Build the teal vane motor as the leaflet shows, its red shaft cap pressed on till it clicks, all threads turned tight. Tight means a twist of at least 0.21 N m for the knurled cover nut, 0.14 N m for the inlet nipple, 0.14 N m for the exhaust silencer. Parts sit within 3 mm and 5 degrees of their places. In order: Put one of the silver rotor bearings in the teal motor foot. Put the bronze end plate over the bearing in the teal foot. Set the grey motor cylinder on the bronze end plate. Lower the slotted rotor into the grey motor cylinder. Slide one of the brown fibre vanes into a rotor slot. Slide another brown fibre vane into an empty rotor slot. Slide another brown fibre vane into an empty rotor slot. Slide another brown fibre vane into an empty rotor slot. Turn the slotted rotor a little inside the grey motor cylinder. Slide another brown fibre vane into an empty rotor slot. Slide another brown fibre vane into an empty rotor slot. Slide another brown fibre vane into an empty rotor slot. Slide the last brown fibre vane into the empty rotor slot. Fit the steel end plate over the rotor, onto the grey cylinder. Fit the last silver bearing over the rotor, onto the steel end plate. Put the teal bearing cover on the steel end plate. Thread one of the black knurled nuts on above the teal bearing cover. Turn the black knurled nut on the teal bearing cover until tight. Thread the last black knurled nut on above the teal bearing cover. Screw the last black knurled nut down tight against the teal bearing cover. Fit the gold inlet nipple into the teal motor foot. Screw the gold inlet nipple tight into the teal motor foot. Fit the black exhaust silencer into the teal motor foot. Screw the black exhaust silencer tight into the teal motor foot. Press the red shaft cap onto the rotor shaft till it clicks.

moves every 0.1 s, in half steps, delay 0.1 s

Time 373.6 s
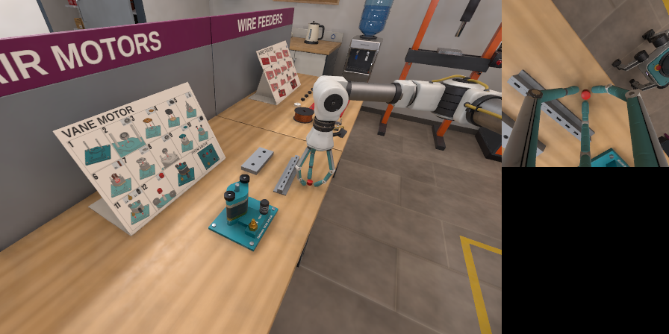C538 R557626401501600500488500401029t500479699i518510699m482510700e646553405

Rt500505500i496498500m504498500
Rt500504500i496498500m504498500
R501498498t500503500
Rt500504498i495497498m506497498
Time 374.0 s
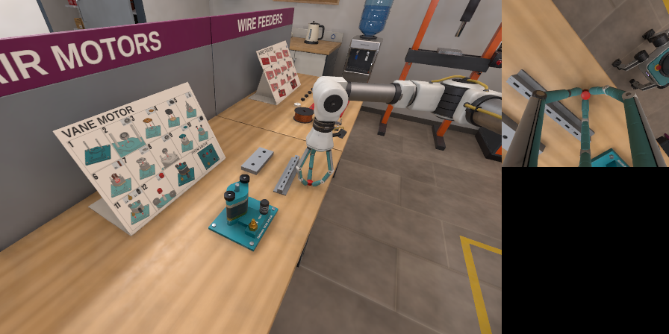C538 R557627401500600500488500401017t500486700i513508699m487507699e646553405

Rt500508496i489494495m512493495
Rt500512495i484491493m517490493
Rt500512496
hold
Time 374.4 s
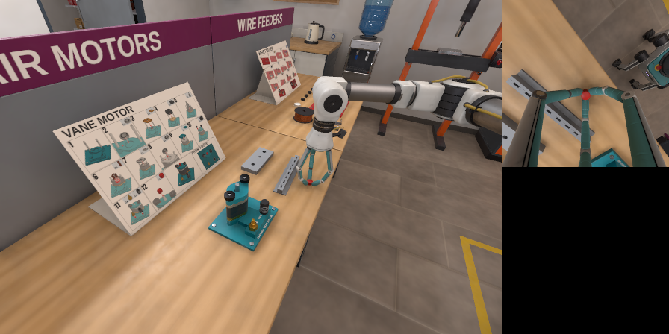C538 R557627401500600500488500401014t500487698i512507699m489507699e646553405

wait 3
R500468496
R496436494
R480400484502498501500e475478503
R460382470500496500500
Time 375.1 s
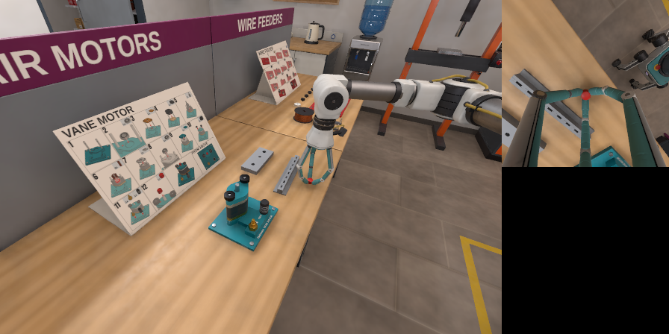C538 R557624401500600500488500401013t500488698i512507699m489507699e646552405

R436376454500494500500
R416382445500492500500
R401392434501492498500
R389402426501490498500e366478487
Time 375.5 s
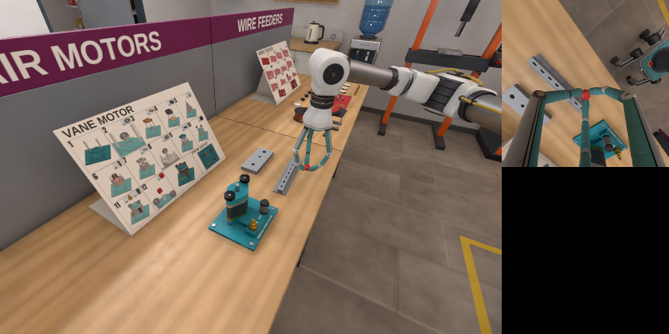C538 R549606396500600500490500400013t500488698i512507699m489507699e635550406

R381414420501490498500e362452480
R378426417500488500500e365432472
R374436416502490501500e370428464
R372446415502490501500e372430453
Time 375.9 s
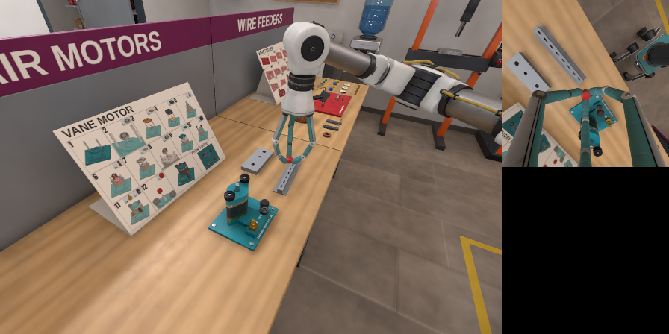C538 R531592384501600500496500400013t500488698i512507699m489507699e613544403

R370456414502490501500e374440443
R372468415e377454436
R387484425499494502500
R408500439501496503500
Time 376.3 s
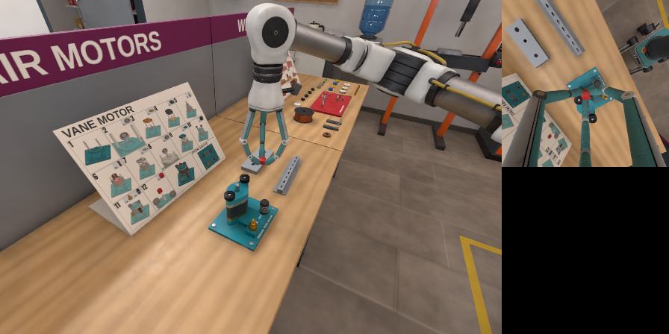C538 R510585371502600500501500400013t500488698i512507699m489507699e592533394

R437518459
R463530473501498503500
R484528485
hold
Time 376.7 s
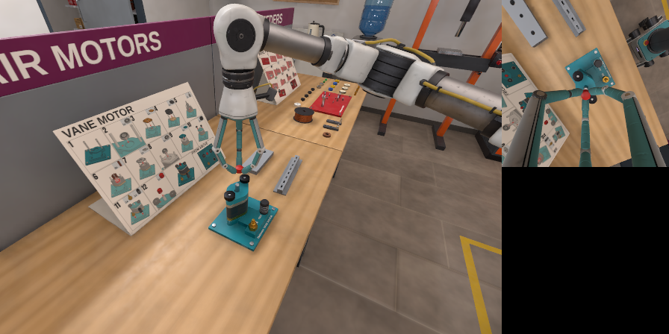C538 R498586363501600501503501400013t500488698i512507699m489507699e581533387

Rt500510497i484491493m516490493
hold
hold
R501510498498500499500
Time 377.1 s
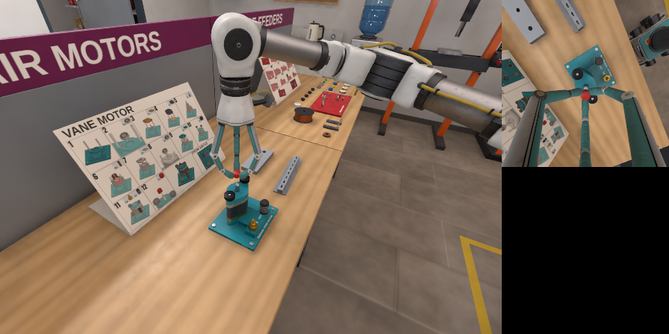C538 R497589363501600500503500400013t500487698i511507698m489506699e580534387

R503522499
R503530499
R503530499
R501522496
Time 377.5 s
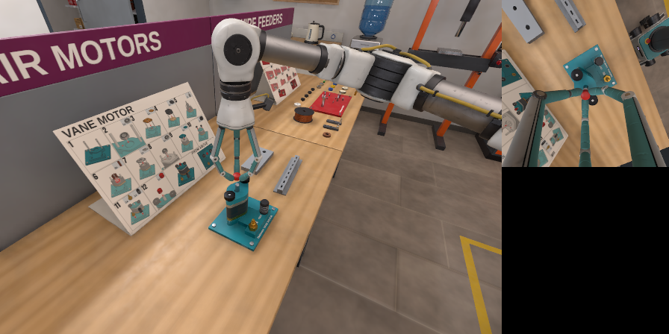C538 R497592363501600500503500400013t500487698i511507698m489506699e581535387

R501516496
R501512496
R501510496
R501508496
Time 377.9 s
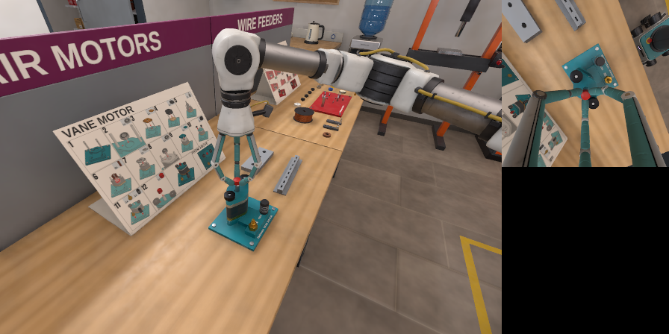C538 R497595363501600499503499400013t500487698i511507698m489506699e581537388

R501506496
Ri486491494m517491493
hold
hold
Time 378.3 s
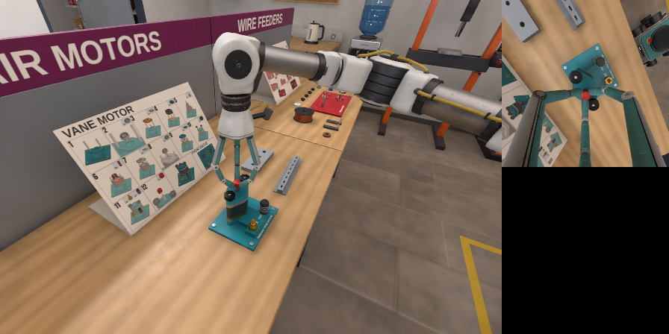C538 R497597363501600500503499400013t500487698i511507698m489506699e581538388

hold
R501502498t500517493i477487489m524486488
R501508498t500521492i472485487m529483486
R501514496t500522492i471484486m529483485
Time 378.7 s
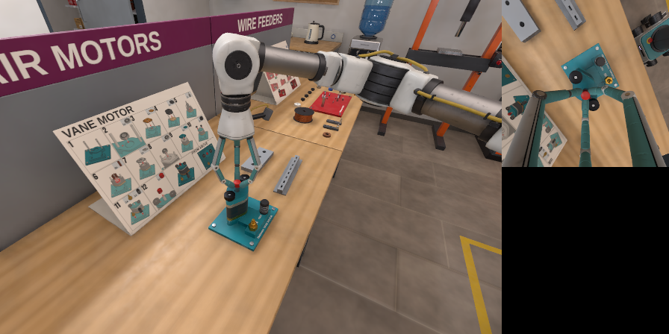C538 R497597363501600500503499400013t500487698i512506698m489506699e581538388

R501516496t500522492i470483485m531482484
R501518496m530482484
R501520496
R501520498
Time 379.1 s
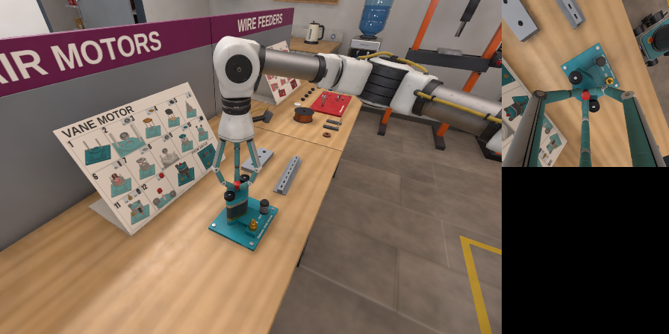C538 R497598363500600500503500400012t500488698i512506698m490506698e581539388

R501518498
Rt500524491i468483484m531482484
hold
hold
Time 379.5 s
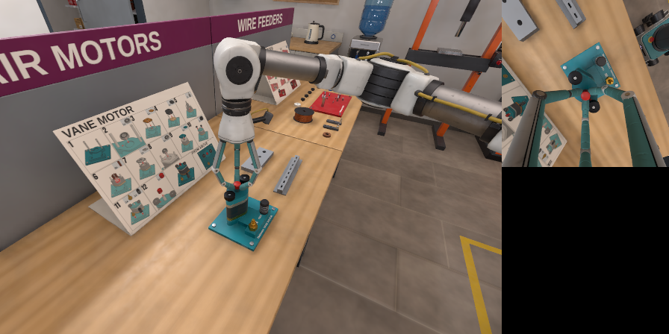C538 R497599363500600500503500400012t500488698i512506698m490506698e581539388

R501510498t500520492i472485486m527483486
R501502498t500518494i474487489m524485489
R501494498t500516495i477488490m522486490
R501488498t500515495i478489491m520487491
R501488498t500514495i479489491m519488491
Rt500513496i480490492m519488492
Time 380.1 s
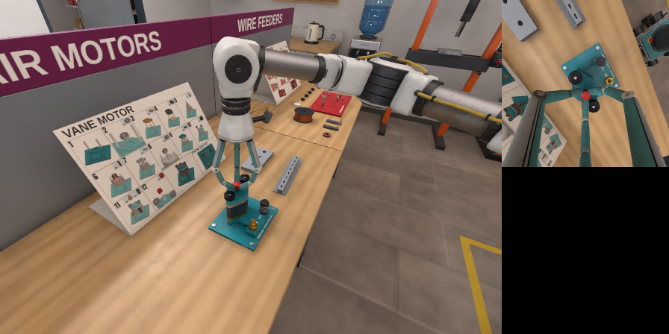C538 R497598363501600500503499400013t500487698i512506698m490506698e581539388

Ri481490492m518488492
hold
Rm518489492
Rt500512496i482490492
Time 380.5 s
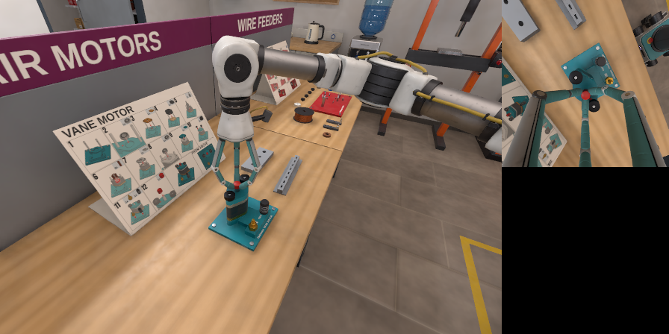C538 R497598363501600500503499400013t500487699i512506698m489506699e581538388

Rt500509497i486493494m513492494
Rt500503499i495498498m505497498
Rt500499500i501500500m499500500
Rt500499500i501500500m499500500
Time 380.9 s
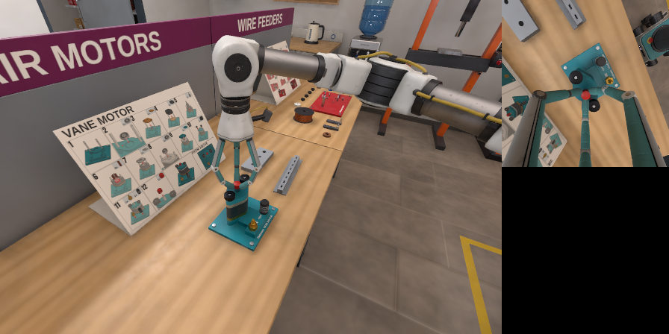C538 R497598363501600500503499400015t500487699i513507699m489507699e581538388

Rt500498500i501501500m499500500
Rt500498500i501501500m498501500
Rt500497500i502501500m497502500
Rm498501500
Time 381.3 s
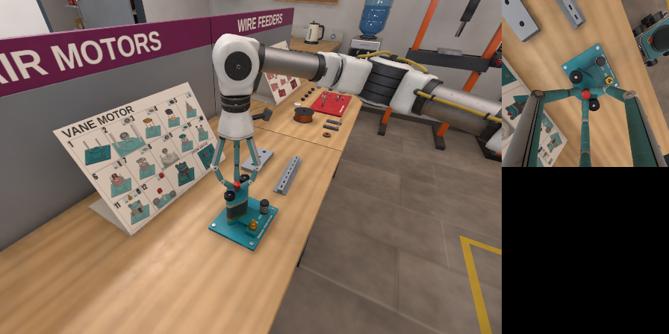C538 R497597363501600499503499400020t500484699i515508699m486508699e581538388

R503498497t500498500m498501500
Rt500498500i501501500m498501500
R503494497
R501472496
R504448495t500496500i503502500m497502500
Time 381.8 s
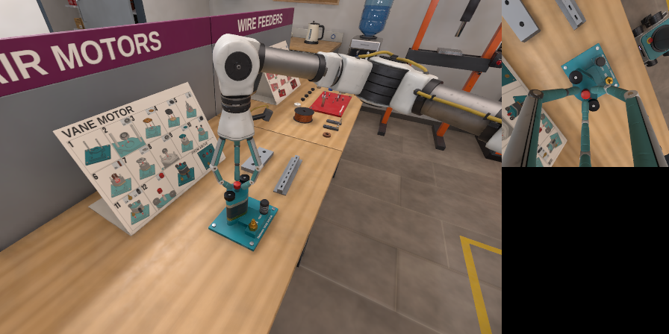C538 R497597363501600500503500400026t500481699i517509699m483509699e581538388

R514426490t500493500i506504500m494504500
R531418482
R557422468
R578434457502500501500e548456525
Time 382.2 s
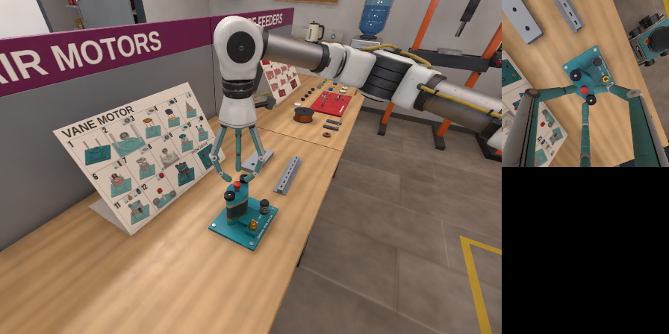C538 R499588362501600500503500400038t500474699i522513699m478513699e582534388

R586448454e556460528
R578460459
R554476471
hold
